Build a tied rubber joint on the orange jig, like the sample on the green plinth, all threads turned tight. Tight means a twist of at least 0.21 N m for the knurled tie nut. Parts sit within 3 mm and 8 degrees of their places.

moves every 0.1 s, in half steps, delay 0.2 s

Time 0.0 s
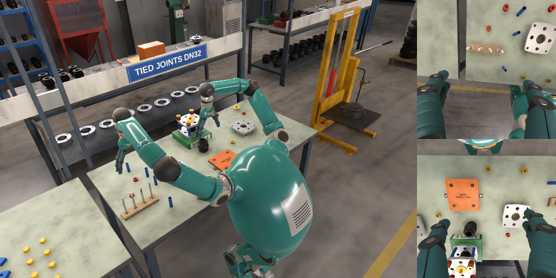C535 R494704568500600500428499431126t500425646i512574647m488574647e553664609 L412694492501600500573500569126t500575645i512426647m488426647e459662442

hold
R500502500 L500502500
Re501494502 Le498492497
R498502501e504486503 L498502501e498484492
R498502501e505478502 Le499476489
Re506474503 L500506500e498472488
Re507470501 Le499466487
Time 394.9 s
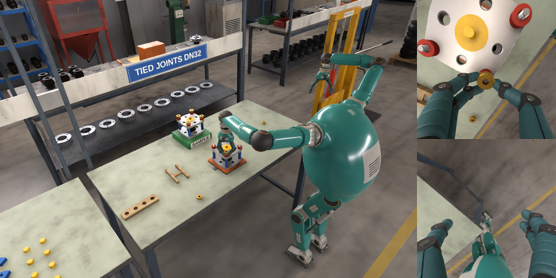C535 R690721710500600500600500498121t500430645i512568646m488568647e754664673 L517743567500600500591500458016t500518644i512480646m488489644e553677502

L503498505500520500500
L503500505500522500500
L503500505500522500500i500532485m500514493
L505500509502522499500t500470483i500534484m500505498
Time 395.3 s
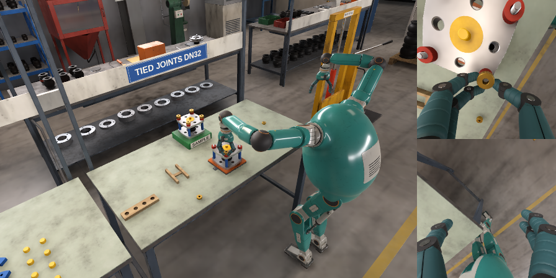C535 R690721710500600500600500498121t500430645i512568646m488568647e754664673 L517743566500600500584500446014t500517644i512480647m488492643e553677502

L503500510502520499500i500536483m500501500
L505500509499514498500m500500501
hold
L506500510t500472484m500499500
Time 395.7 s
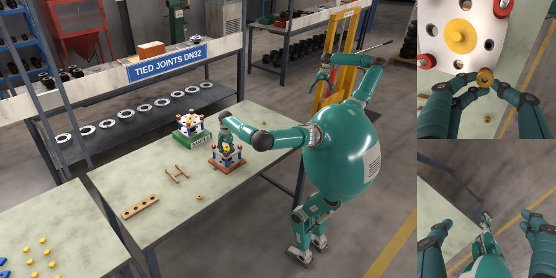C535 R690721710500600500600500498121t500430645i512568646m488568647e754664673 L517743566499600500577501436009t500515643i512478647m488498641e554677501

Lt500473485i500536483m500498501
Lt500479490i500528489
Lt500493497i500510497m500500501
Lt500501500i500499500m500499500
Lt500502500i500498500m500498500
Lt500503500i500497500m500496500
L505500509502502499500t500503500i500497500m500494501
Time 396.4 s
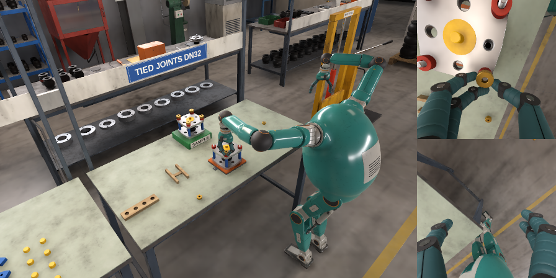C535 R690721710500600500600500498121t500430645i512568646m488568647e754664673 L517742566500600500576500435013t500517644i512476647m488498641e553677502

Lt500509500i500494499m500479504
Lt500509501i500497500m500473506
Lt500506501i500501499m500468506
Lm500474504
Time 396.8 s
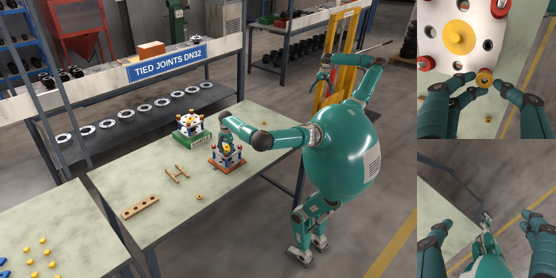C535 R690721710500600500600500498121t500430645i512568646m488568647e754664673 L517743566500600500576500435023t500523644i512472647m488493641e554677502

Lm500494501
Li500501500m500505500
Lm500509500
hold
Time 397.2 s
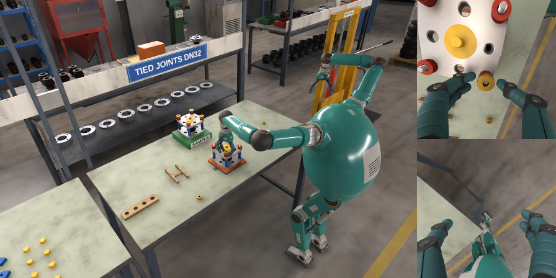C535 R690721710500600500600500498121t500430645i512568646m488568647e755664673 L518742568500600500575500434040t500527645i512474646m488466647e553677502

hold
L499470498500494500500t500502500i500498500m500499500
L494444494500484500500
L483454482500456500500
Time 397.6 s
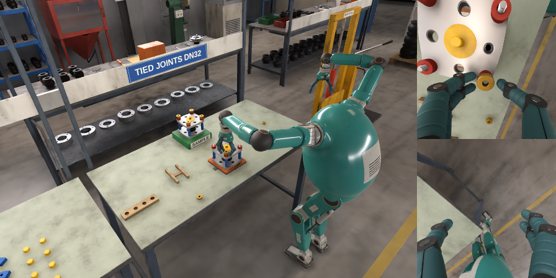C535 R690721710500600500600500498121t500430645i512568646m488568647e755664673 L518742567500600500576500435036t500527645i512474646m488473647e553677502

L473482467500426500500
L469502460500410500500
L468510458500406500500
L469516460500406500500
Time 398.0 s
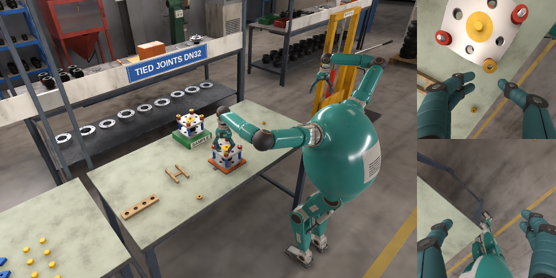C535 R690721710500600500600500498121t500430645i512568646m488568647e755664673 L513734562500600500595500469040t500529645i512472646m488472647e555676501

L467520461500408500500
L467524461500408500500e503504494
L469526460500408500500
L467528461500406500500
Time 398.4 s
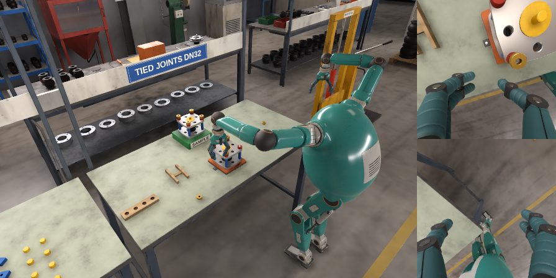C535 R690721710500600500600500498121t500430645i512568646m488568647e755664673 L507738554500600500593500537040t500529645i512472646m488472647e557675499

L468530458500406500500
L467530461501408502500
L469530460500408500500
L469530460500408500500
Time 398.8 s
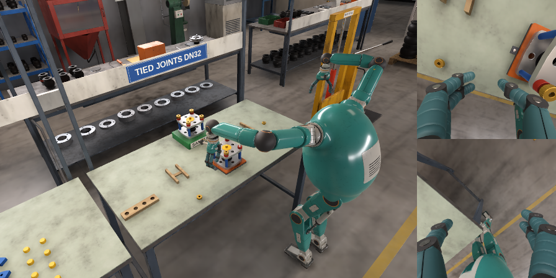C535 R690721710500600500600500498121t500430645i512568646m488568647e755664673 L500744545500600500547500588040t500529645i512472646m488472647e557676498

L467530461500408500500
L467530461500406500500
L469530460501406502500
L469530460501408502500
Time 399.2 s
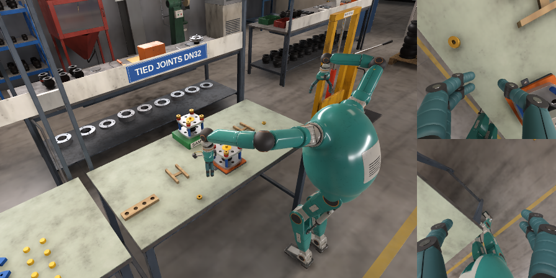C535 R690721710500600500600500498121t500430645i512568646m488568647e755664673 L493751537501600500480500598040t500529645i512472646m488472647e556676500

L469528460500408500500
L469530460500408500500
L469530460500408500500
L470528462500414500500
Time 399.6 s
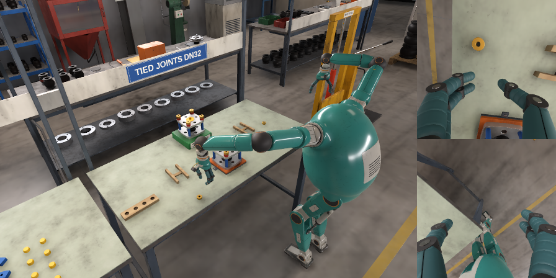C535 R690721710500600500600500498121t500430645i512568646m488568647e755664673 L486757528500600500422500562040t500529645i512472646m488472647e553679501

L474524469500422500500
L480518477498442501500
L487512484498462501500
L492506490500480500500
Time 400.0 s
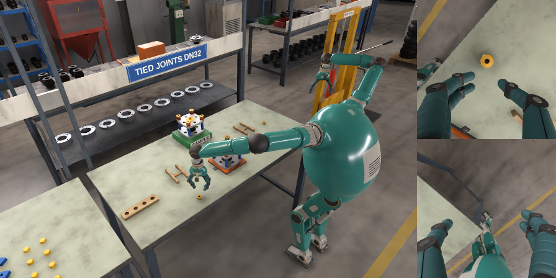C535 R690721710500600500600500498121t500430645i512568646m488568647e755664673 L480763521501600500400501506040t500529645i512472646m488472647e550683504

L498502497500492500500
hold
L500500500
hold
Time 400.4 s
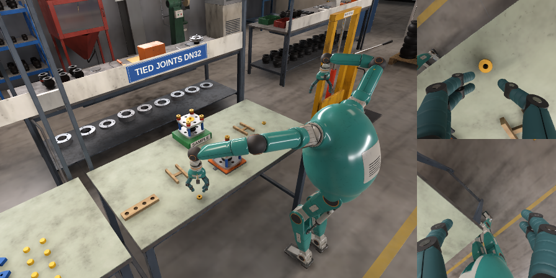C535 R690721710500600500600500498121t500430645i512568646m488568647e755664673 L478764519500600500400500492040t500529645i512472646m488472647e548685505

hold
L501512486
L502526474
L502532474
L502530483
L501526490
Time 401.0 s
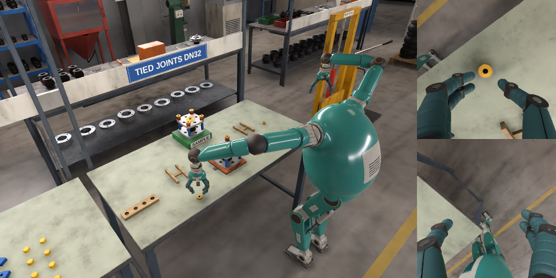C535 R690721710500600500600500498121t500430645i512568646m488568647e755664673 L479767516500600500400500493040t500529645i512472646m488472647e548685505

L501520497
L499512498
hold
L500502500
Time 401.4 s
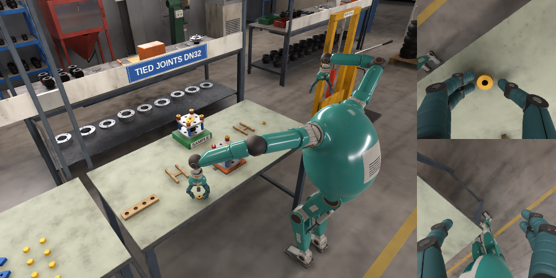C535 R690721710500600500600500498121t500430645i512568646m488568647e755664673 L479772514500600500400500493040t500529645i512472646m488472647e548687505

Lt500497500i500504500m500505500
Lt500490500i500511500m500511500
Lt500492499i500506499m500507499
Lt500480493i500515495m500516495
Lt500469485i500524490m500525490
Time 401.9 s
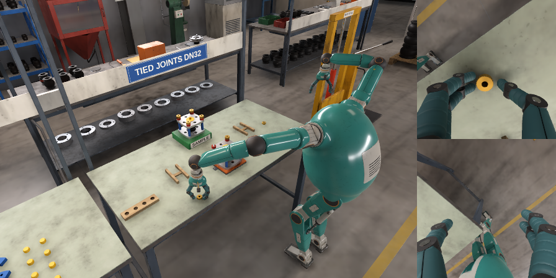C535 R690721710500600500600500498121t500430645i512568646m488568647e755664673 L479773514500600500400500493034t500526645i512475646m488475647e548687505

Lt500469483i500526489m500526489
Lt500471484i500525490
hold
hold
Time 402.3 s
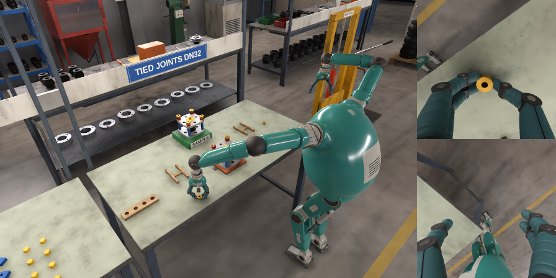C535 R690721710500600500600500498121t500430645i512568646m488568647e754664673 L479773514500600500400500493019t500517643i512482645m488481645e547687506

L501472506500496500500t500472485m500526489
L503446519501488502500
L510436551501468502500
L519442583500448500500
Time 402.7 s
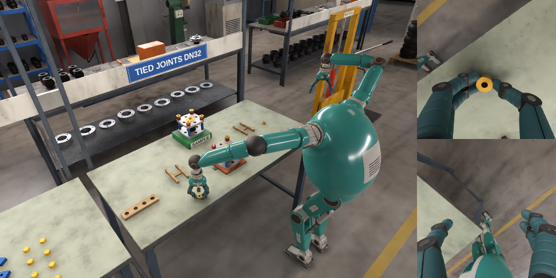C535 R690721710500600500600500498121t500430645i512568646m488568647e754664673 L479771515501600500400501492018t500517643i512482645m488481645e548686505

L520446603502436499500
L521450607502430499500
L523454608502428499500
L524454610502430499500
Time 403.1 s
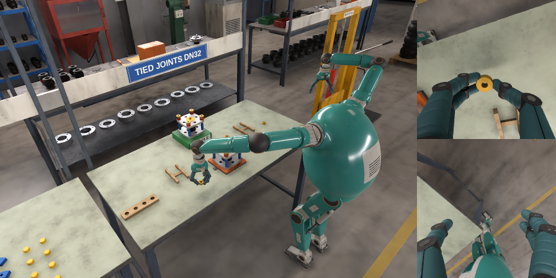C535 R690721710500600500600500498121t500430645i512568646m488568647e754664673 L482758530499600500409500459018t500517643i512482645m488481645e550682504

L524454610502430499500
L524454610501428497500
L522454609502428499500
L523456608502430499500
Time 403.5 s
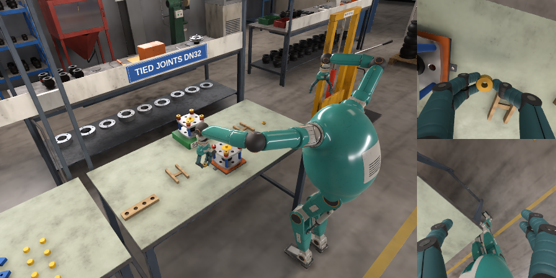C535 R690721710500600500600500498121t500430645i512568646m488568647e754664673 L487748553499600500441499419018t500517643i512482645m488481645e547683508

L522466602502432499500e475512557
L519478592502438499500e476508559
L515490567502456499500
L510498543500472500500
